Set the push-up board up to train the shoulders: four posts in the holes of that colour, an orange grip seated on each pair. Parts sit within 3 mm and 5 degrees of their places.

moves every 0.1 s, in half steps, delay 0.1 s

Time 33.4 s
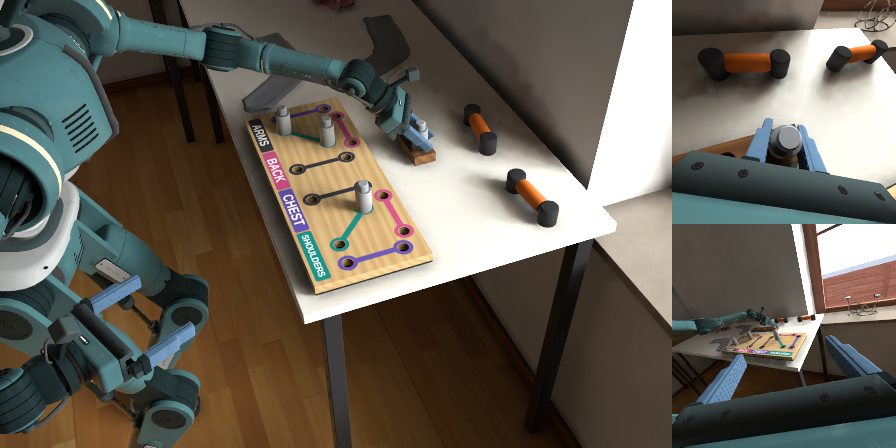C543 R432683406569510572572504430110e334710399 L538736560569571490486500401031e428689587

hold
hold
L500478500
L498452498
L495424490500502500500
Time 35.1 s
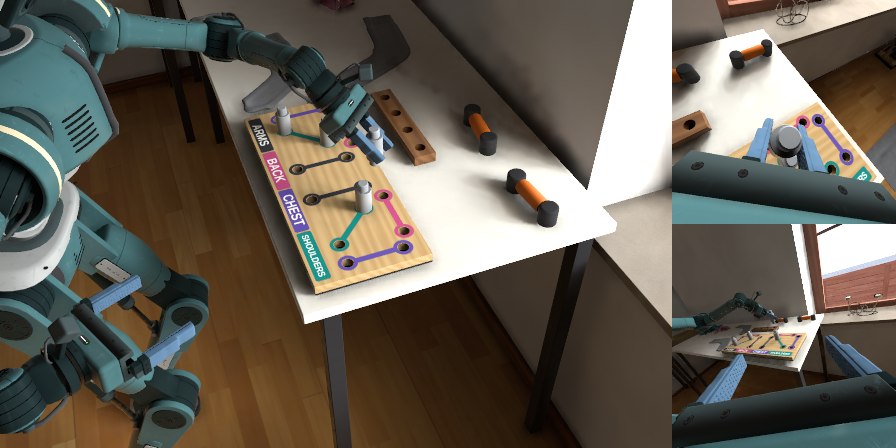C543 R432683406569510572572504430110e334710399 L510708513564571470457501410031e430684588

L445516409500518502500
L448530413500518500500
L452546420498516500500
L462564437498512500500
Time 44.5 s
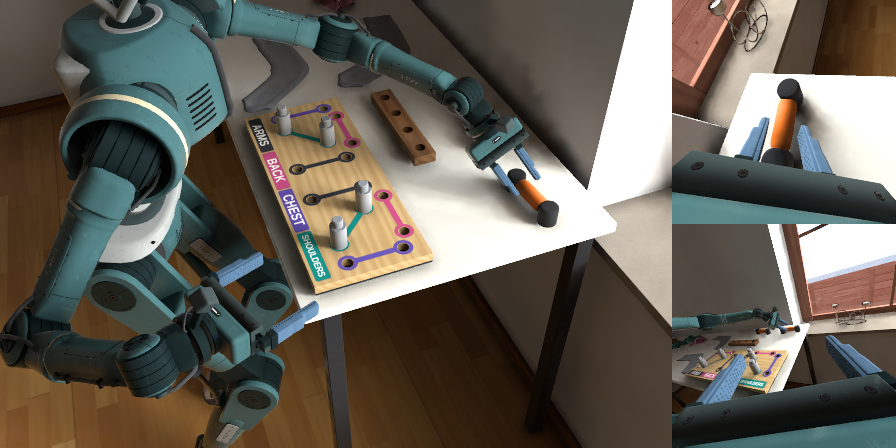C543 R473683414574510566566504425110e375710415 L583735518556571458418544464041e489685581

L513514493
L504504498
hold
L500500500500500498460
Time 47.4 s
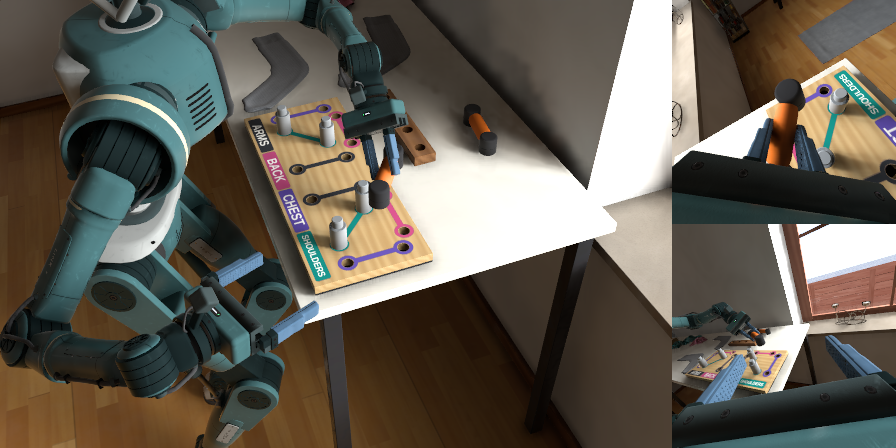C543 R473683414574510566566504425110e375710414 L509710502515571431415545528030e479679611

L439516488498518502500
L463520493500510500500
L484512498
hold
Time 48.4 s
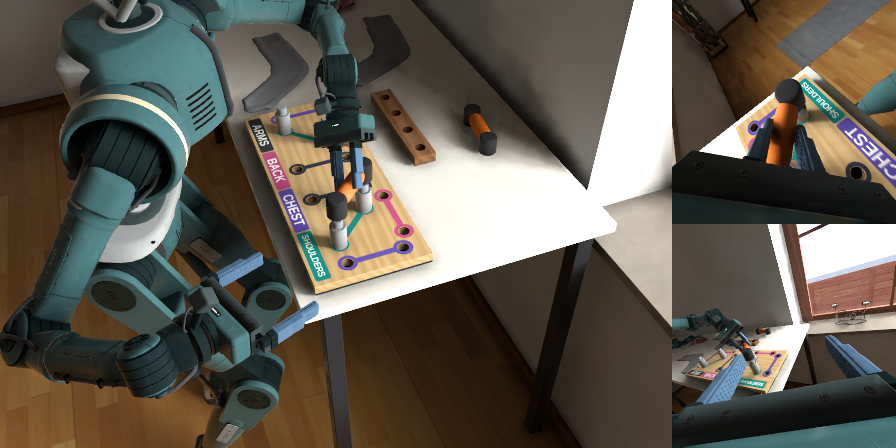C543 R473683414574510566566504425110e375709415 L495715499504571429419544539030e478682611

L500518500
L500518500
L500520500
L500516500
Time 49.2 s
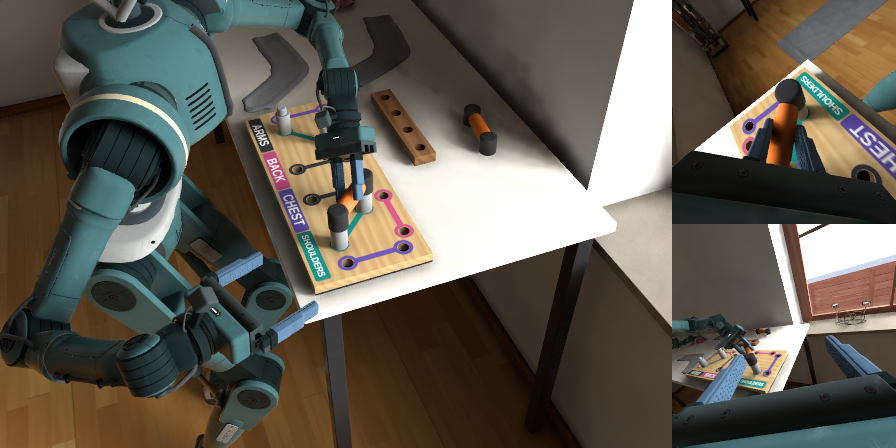C543 R473683414574510566566504425110e375709415 L495721498505570429420546539030e477685611

hold
L500506500500500502524
hold
L500506500
hold
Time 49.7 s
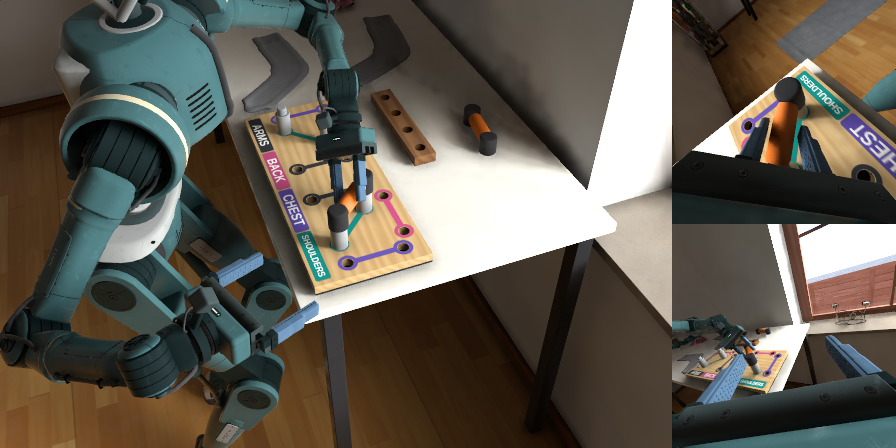C543 R473683414574510566566504425110e375709415 L495722498505571429420545539045e477685611

hold
hold
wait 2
L500478502
L500452504
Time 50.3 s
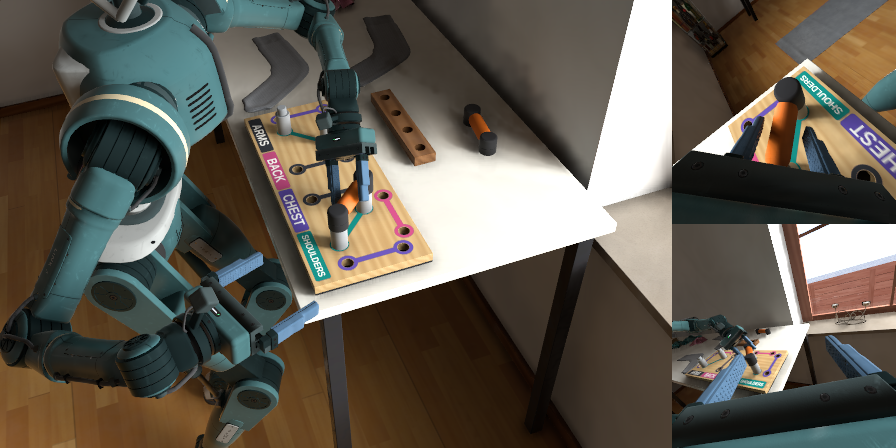C543 R473683414574510566566504425110e375709415 L495721498504571429420545539054e477685611

L503428510
L507412515500498500500
L516408525500494500500
L525408536502492500500
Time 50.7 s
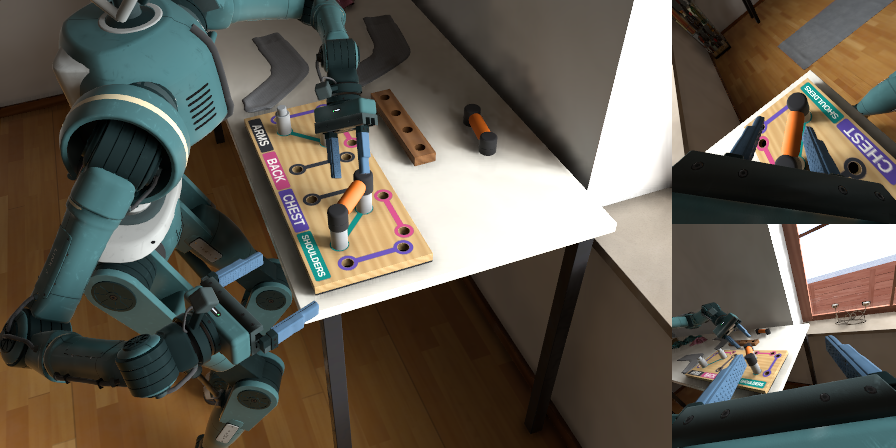C543 R473683414574510566566504425110e375709415 L496705501505570429419545538054e478679612

L537416549502490500500
L546428558502488500500
L555442567502484500500
L559454573502482500500e472466539
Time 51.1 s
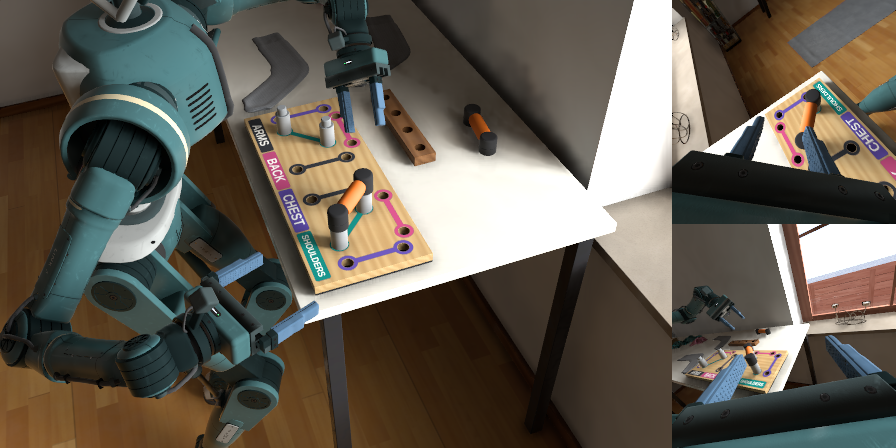C543 R473683414574510566566504425110e375709415 L504687512512571431416545532054e477669618

L564464578504480500500
L566474580504480500500
L568484582504480500500
L568492582504480498500
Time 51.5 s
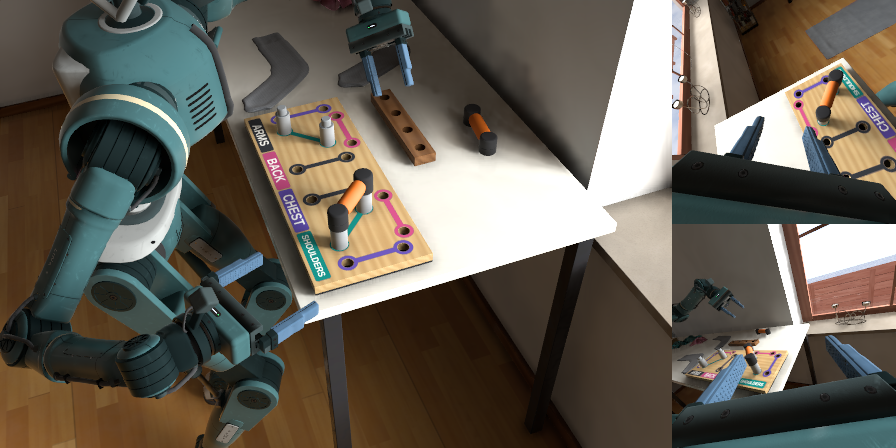C543 R473683414574510566566504425110e375709415 L518680530522573435413544520054e471663626

L568498584504480498500
L570502584504478500500
L568508582504478500500
L568516582504480500500
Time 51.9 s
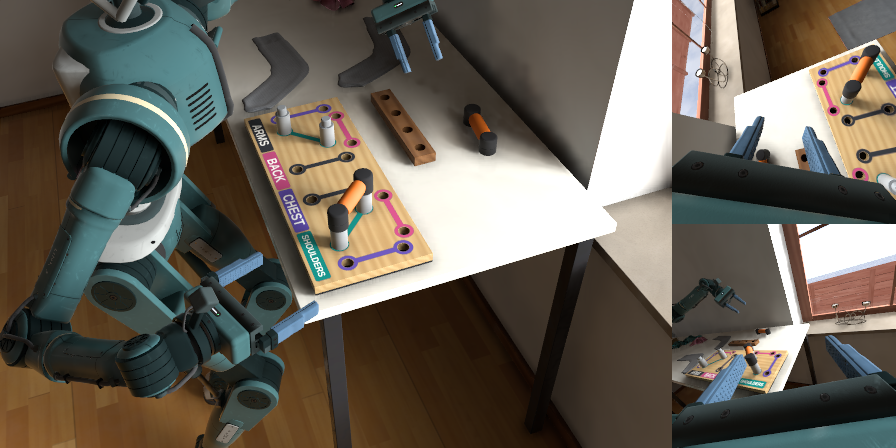C543 R473683414574510566566504425110e375709415 L533679548532574441411544508054e466662630

L566526582504480500500
L564534580504480498500
L559546575504480498500
L555558569502482500500
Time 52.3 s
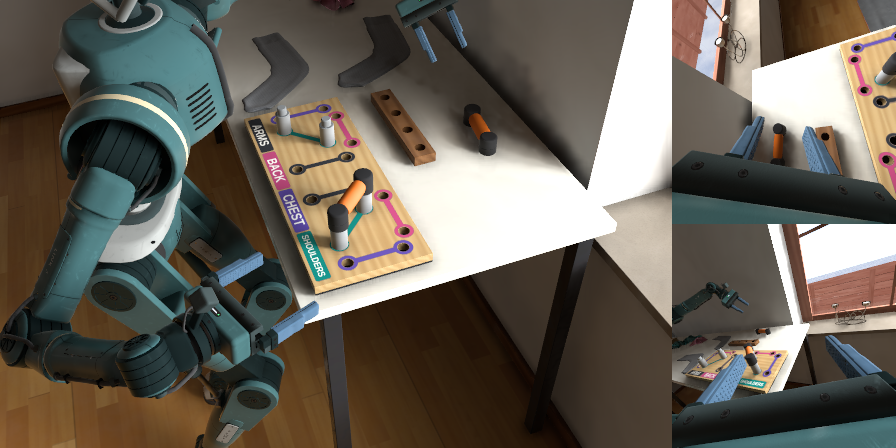C543 R473683414574510566566504425110e375709415 L547685566541575448411545495054e463663632

L548570560502484500500
L541582550502488498500
L530590537502490498500e502522496
L523596528502492500500e501524494
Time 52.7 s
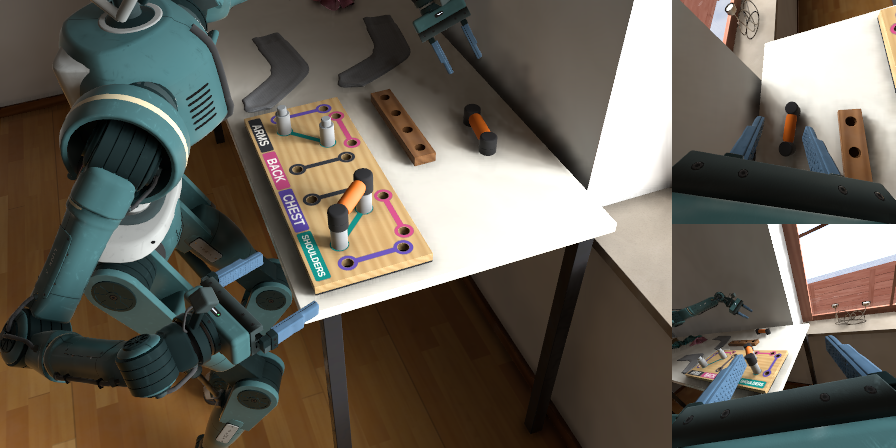C543 R473683414574510566566504425110e375709415 L557702578546576454412545486054e463668632

L514592519e501528492
L507588509502498500500
L502570504
L500546500
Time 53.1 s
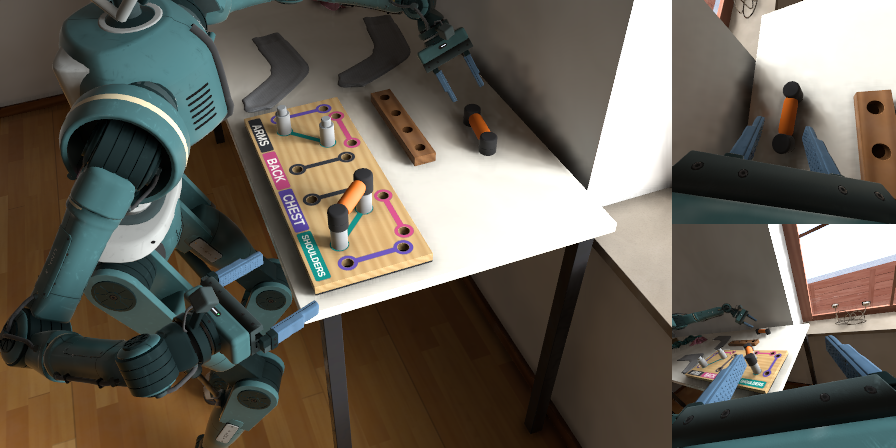C543 R473683414574510566566504425110e375709415 L560722581547576456412545484054e463674630

L500522500
hold
hold
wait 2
L509516491500500500487
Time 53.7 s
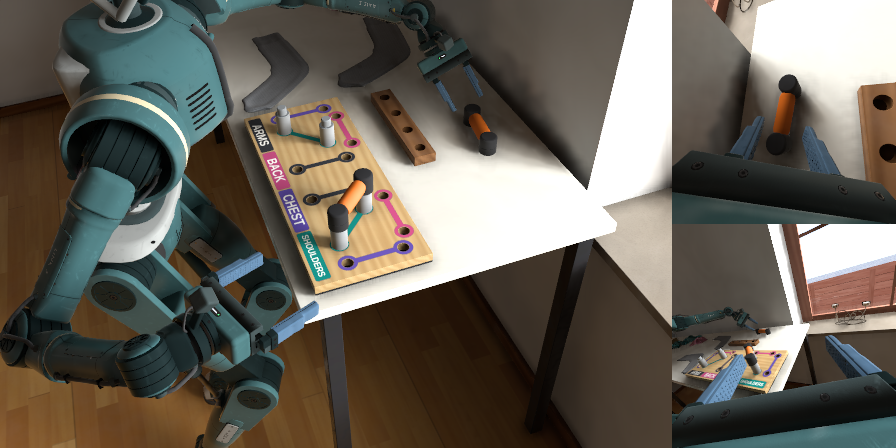C543 R473683414574510566566504425110e375709415 L560726582547576456412545484054e463676629

L520534482
L528548475500498500500
L528552473
L524546476
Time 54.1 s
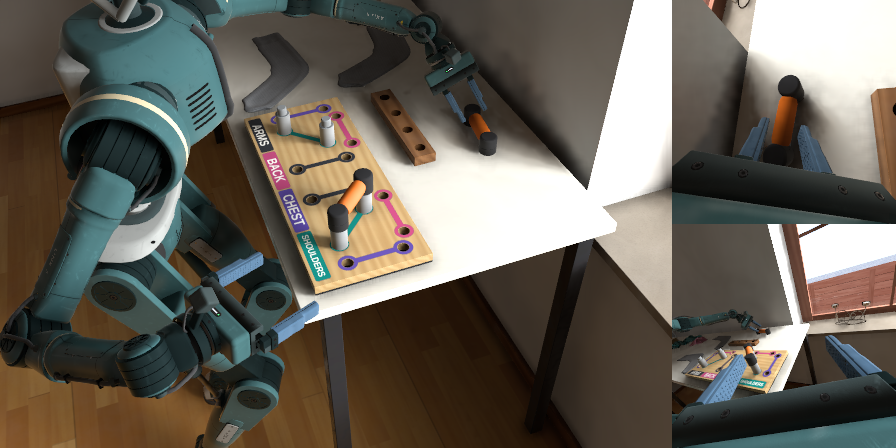C543 R473683414574510566566504425110e375709415 L565734577548576456412545483041e467679625

L519532484
L509518493
L502506498
hold
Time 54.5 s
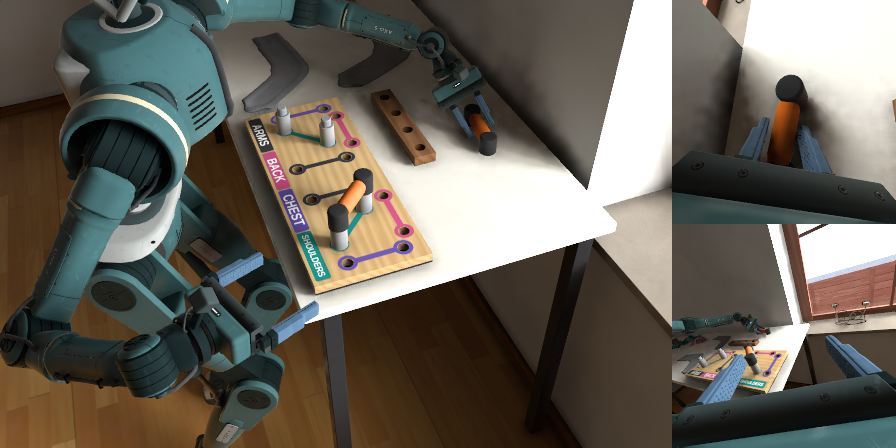C543 R473683414574510566566504425110e375709415 L568740575548576456412545483041e471683619

L500498500500500500460
hold
L500500500
hold
hold
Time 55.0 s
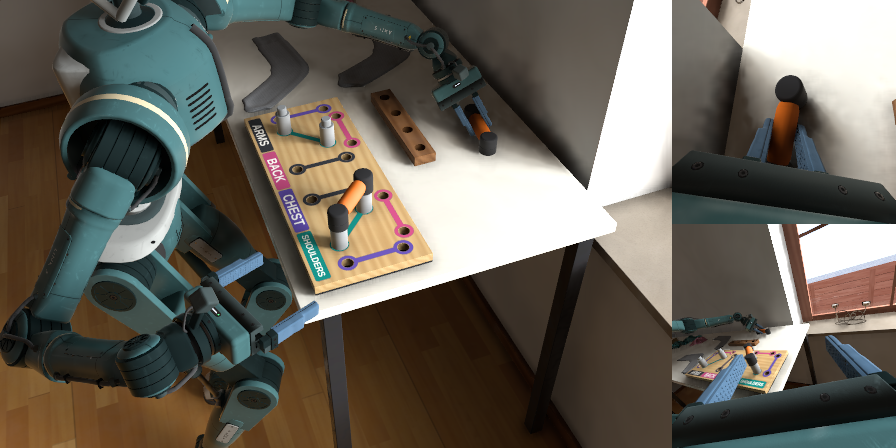C543 R473683414574510566566504425110e375709415 L568739574548576456412545483030e471683619

hold
L500482500
L500462500
L502438500
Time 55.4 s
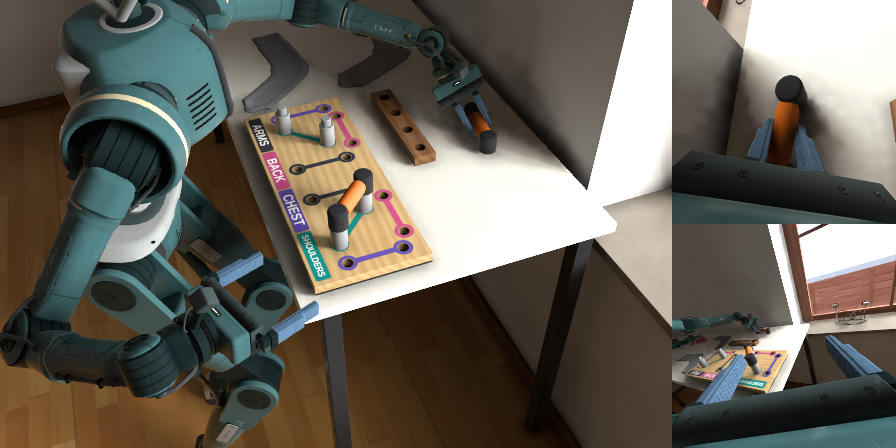C543 R473683414574510566566504425110e375709415 L568737574548576456412545483030e471683619

L500422500
L500412502
L502410502
L502416500
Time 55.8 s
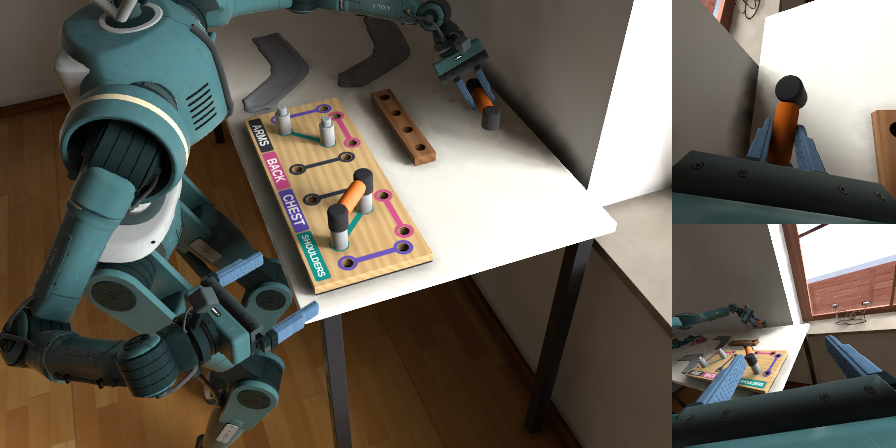C543 R473683414574510566566504425110e375709415 L568720575548576457412545483030e471676623

L502426498
L500446500
L500464500
L500482500
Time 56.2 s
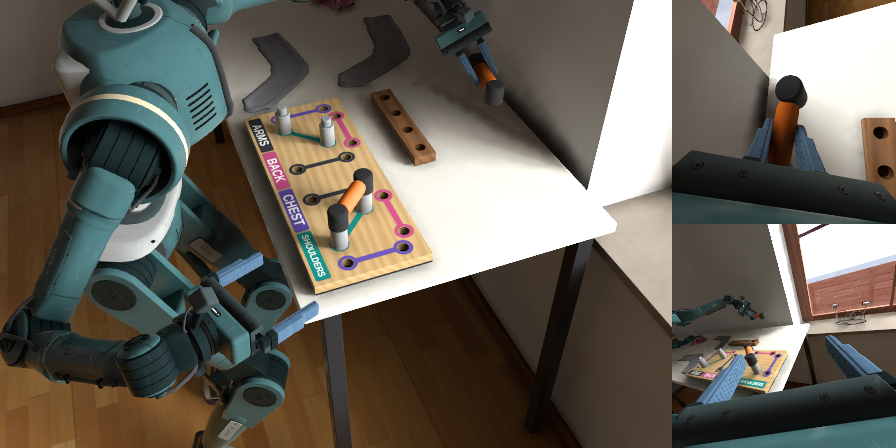C543 R473683414574510566566504425110e375709415 L568706574548576456412545483030e471670624

hold
hold
hold
B496498504
B488493517
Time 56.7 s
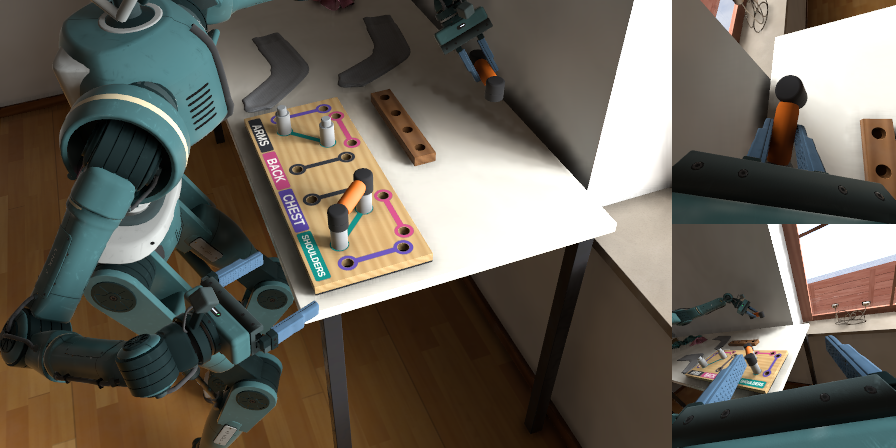C543 R473683414574510566566504425110e375709415 L568705575548576456412545483030e472669624

B476486534
B465478549
B458473559
B454471565
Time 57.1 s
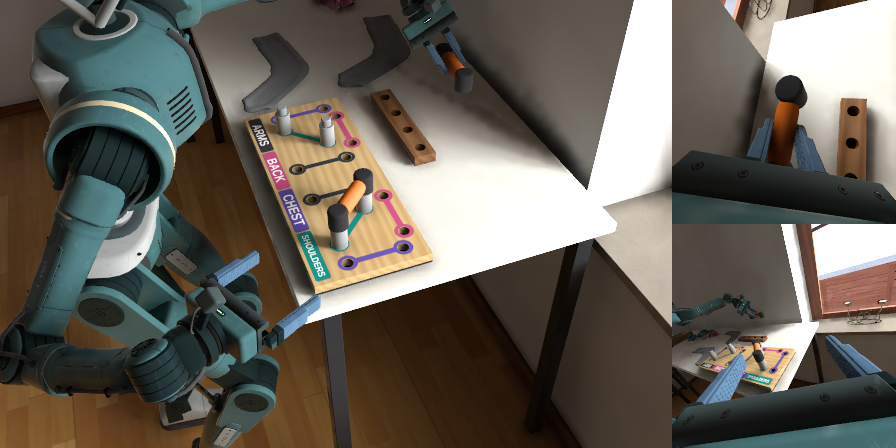C543 R472683416566510574574504433110e375709407 L548705586552576462415545473030e452669624

B455472564
B460474558
L502500500 B468479546
B478487531
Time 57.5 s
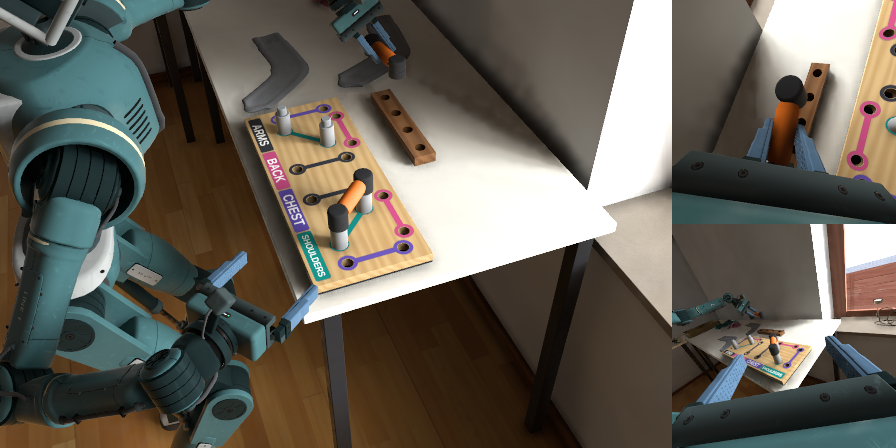C543 R470683418551510585585504448110e376709391 L513704600559576472421545458030e410669619

B491495513
hold
hold
hold
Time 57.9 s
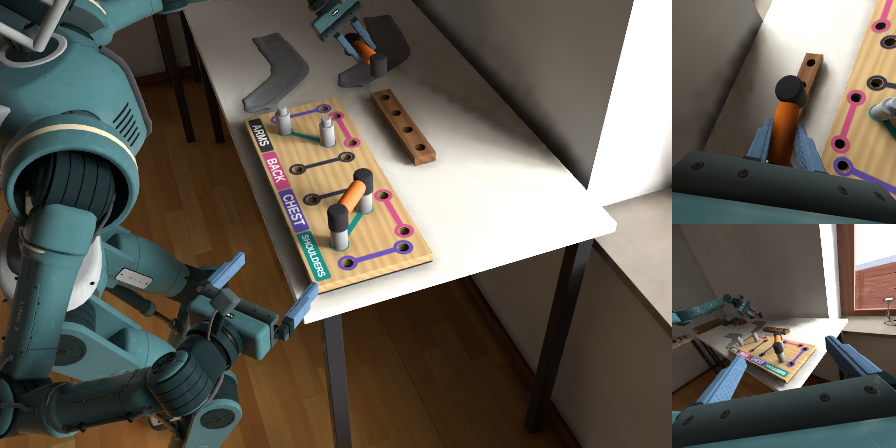C543 R470683418548510587587504451110e377709387 L506705602559576475423545455030e398669616

hold
hold
hold
L485500487500492500500
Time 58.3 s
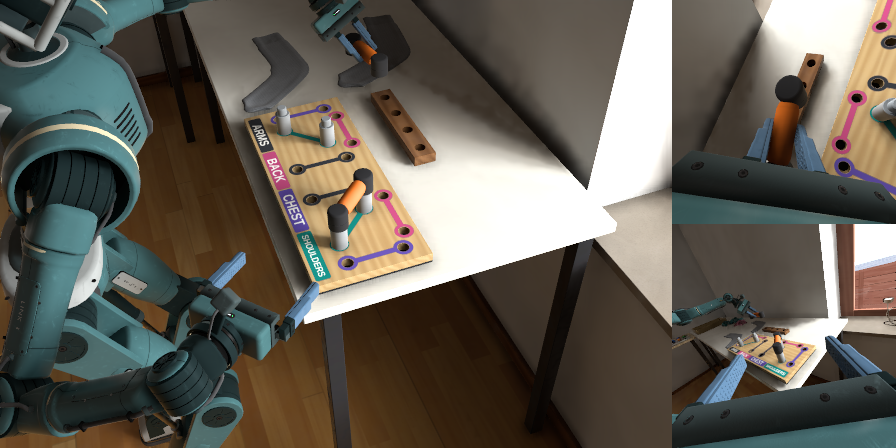C543 R470683418548510587587504451110e377709387 L506705602559576475423545455030e399669616

L467498471500484500500
L448498457500476500500
L437500448500470500500
L430500440498466500500
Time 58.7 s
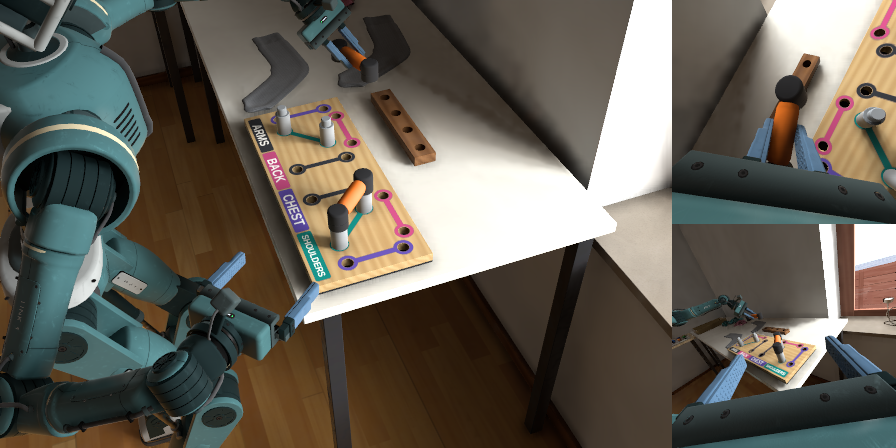C543 R470683418548510587587504451110e377709387 L498705595562576484430545445030e392669619

L426498437498466500500
L426500437498464500500
L426504439498464500500
L435518446500468500500
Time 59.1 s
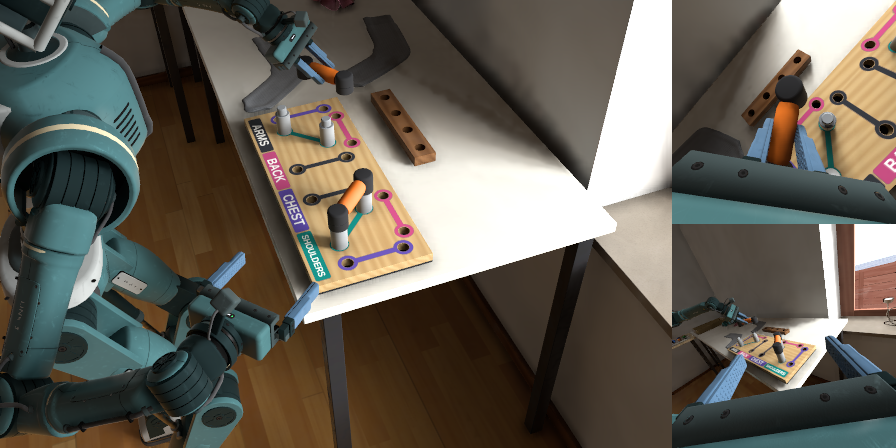C543 R470683418548510587587504451110e377709387 L482705582565576501447545428030e383668622

L443534453500472500500
L465540469498484500500
L485536485498494500500
L496522496
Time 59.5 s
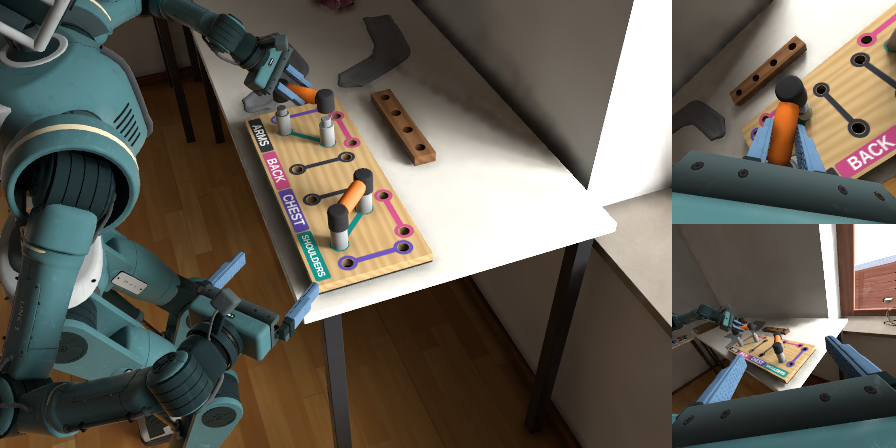C543 R470683418548510587587504451110e377709387 L472712573564576511460545420030e384672621

hold
hold
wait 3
L502498502
hold
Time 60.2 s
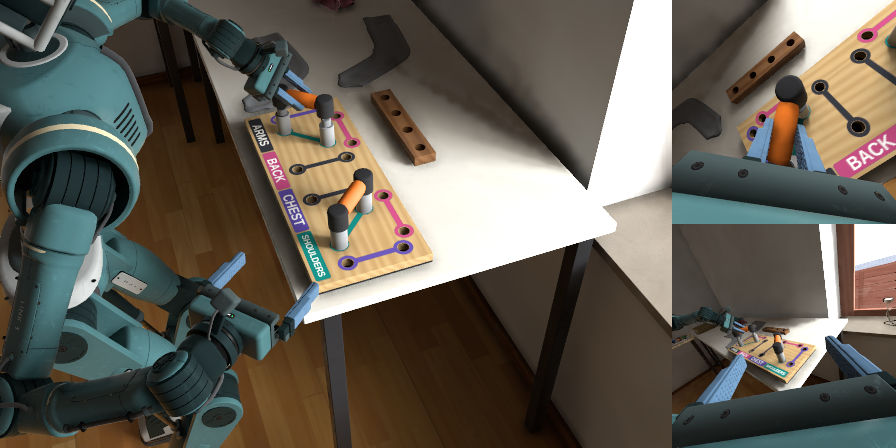C543 R470683418548510587587504451110e377709387 L472714573564576511460545420030e384674621

hold
hold
L498508504502498502500
L499518506502496502500
L498520504
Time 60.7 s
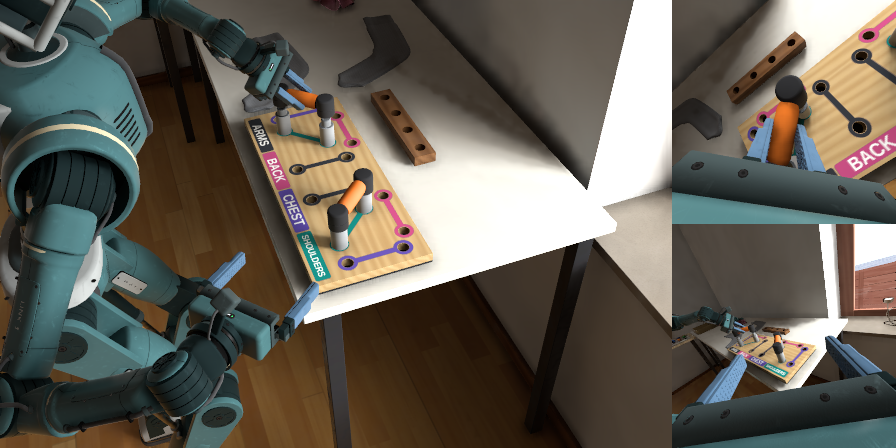C543 R470683418548510587587504451110e377709387 L472714574563576512460545420030e384674620

L498518500
L500520500
L500520500
L500516500
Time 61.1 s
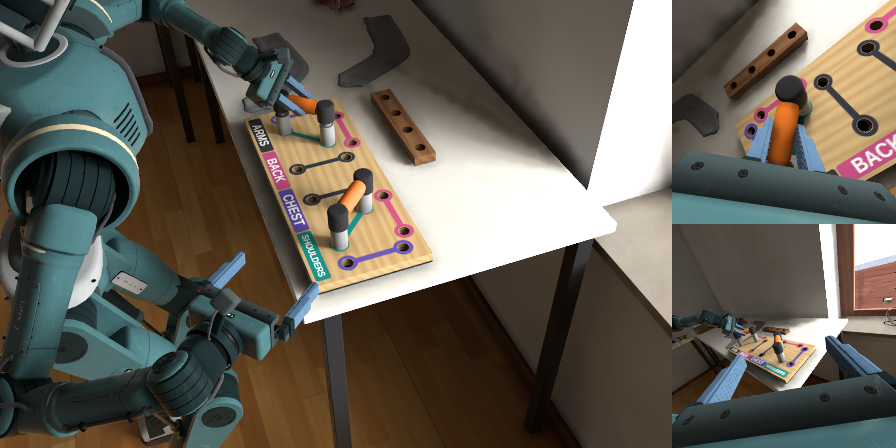C543 R470683418548510587587504451110e377709387 L472719574563577513461546420030e384675620

L500512500
L500508498
Le504496500
L498504500500500502500
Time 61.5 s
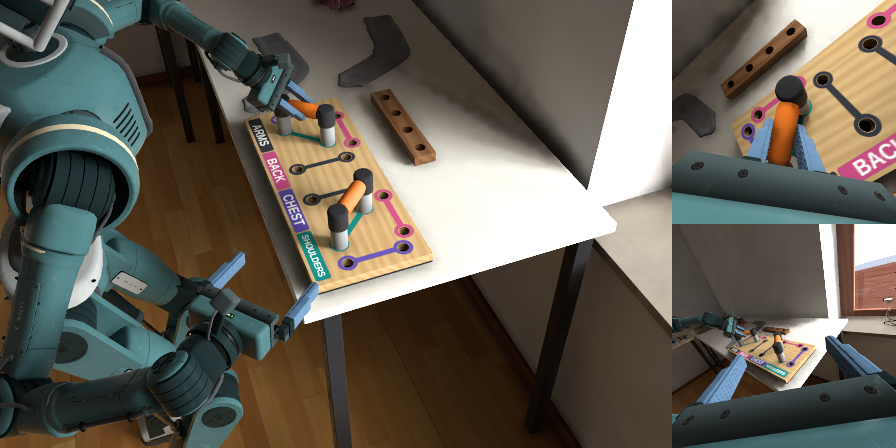C543 R470683418548510587587504451110e377709387 L472721574563576513461546420030e383676620

hold
hold
L500506500500500502524
hold
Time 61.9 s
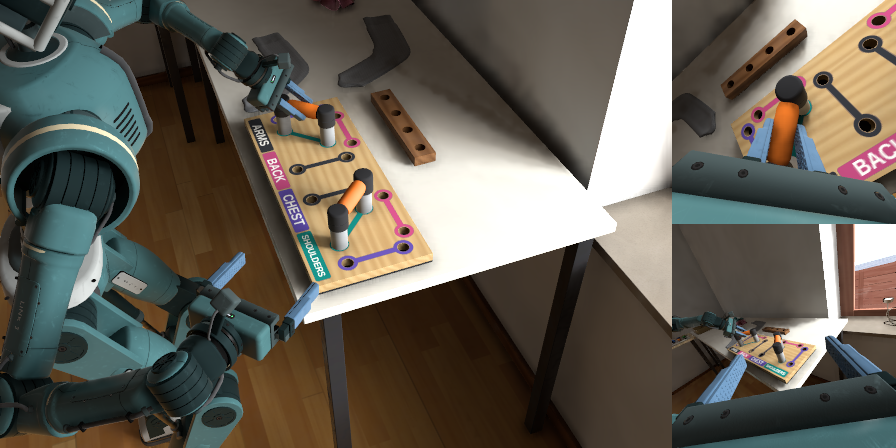C543 R470683418548510587587504451110e377709387 L472721574563576513461546420030e384676620

L500502500
hold
hold
hold
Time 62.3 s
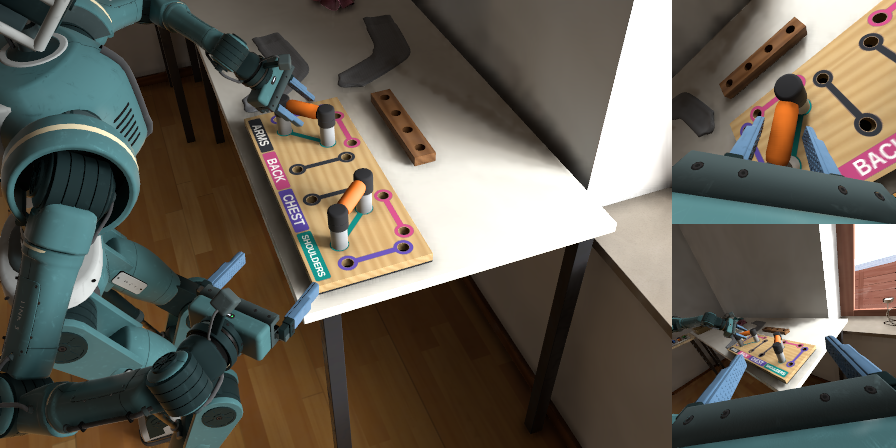C543 R470683418548510587587504451110e377709387 L472722574563577513461546420054e384676620

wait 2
L496480498
L492456499
L488430499
L486416497
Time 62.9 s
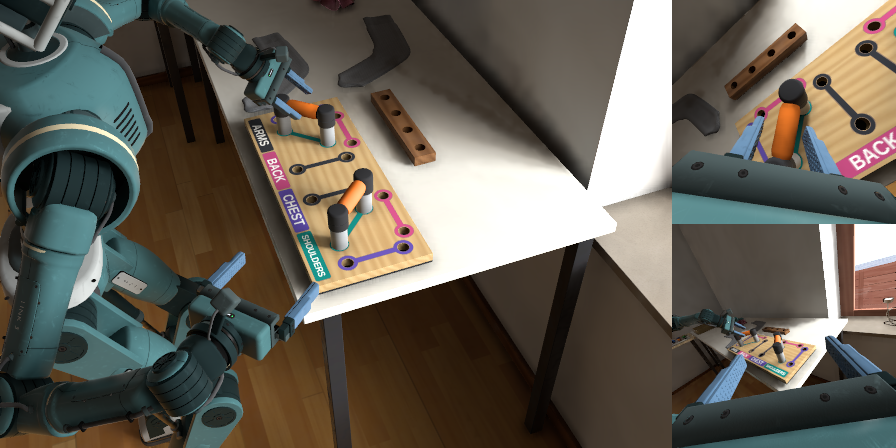C543 R470683418548510587587504451110e377709387 L470715574563577513461545420054e383674620

L484412498
L486418497
L490436497
L492458499
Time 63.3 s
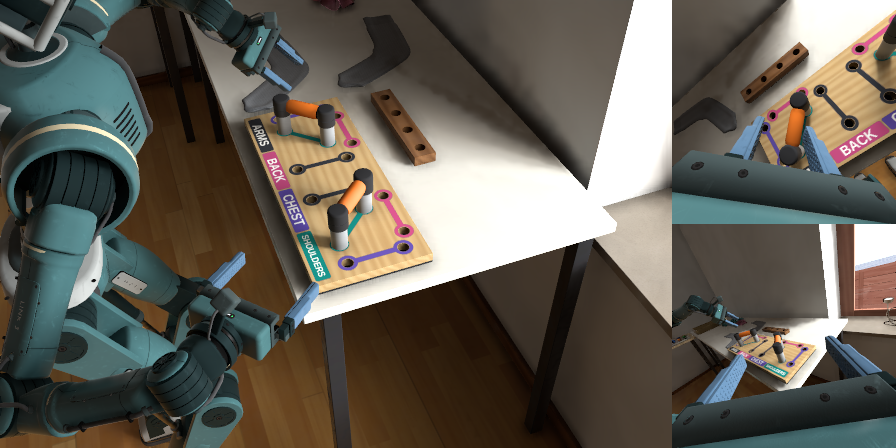C543 R470683418548510587587504451110e377709387 L467697573563577513461546420054e383667622

L496480500
L500494500
hold
hold
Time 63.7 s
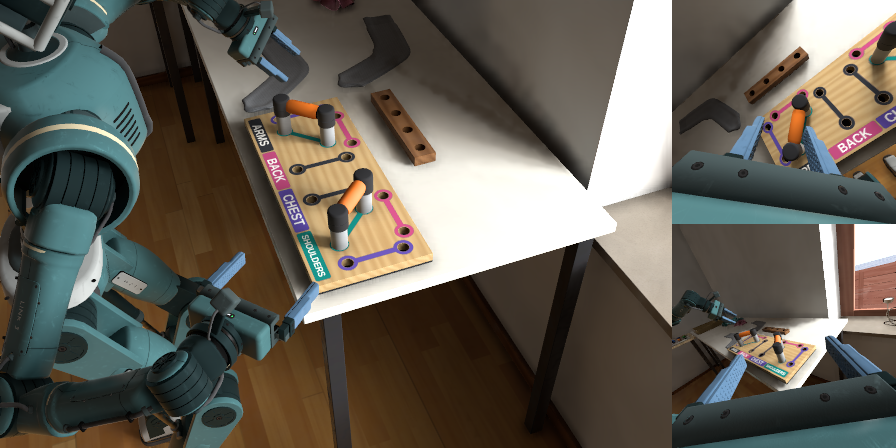C543 R470683418548510587587504451110e377709387 L466693573563577513461545420054e384665622

hold
hold
hold
hold
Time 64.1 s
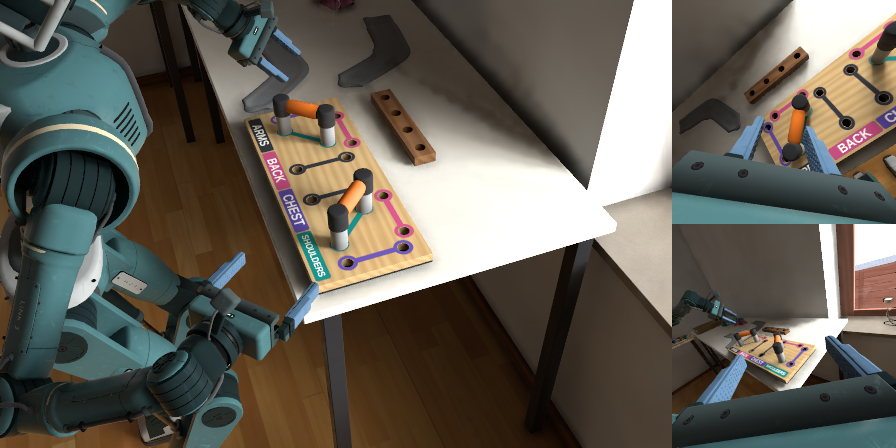C543 R470683418548510587587504451110e377709387 L466693573563577513461545420054e384665622

hold
hold
hold
